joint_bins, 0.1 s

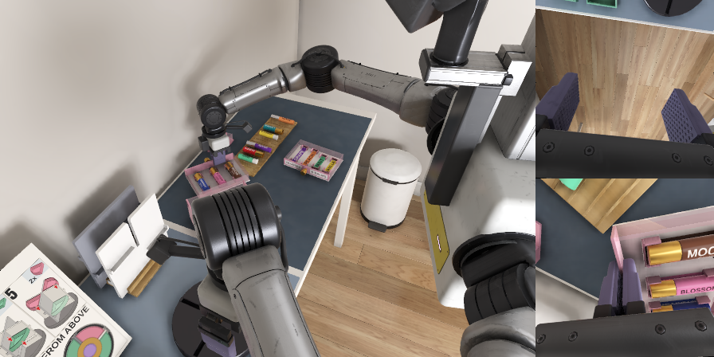R joints 87 41 -104 69 94 -75 -10, 632 -333 65, -2 0 -100, -62 78 1, 2. L joints 121 63 -94 119 -66 103 40, 401 299 364, 2 0 -100, -32 -95 -1, 94. Torso joints 367. Base. Camera 322 538 834, 13 -72 -68, -99 -16 -1

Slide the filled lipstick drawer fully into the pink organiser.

124 123 129 120 128 130 129 0 128 128 128 128 128 128 128 255 128 128 128 128
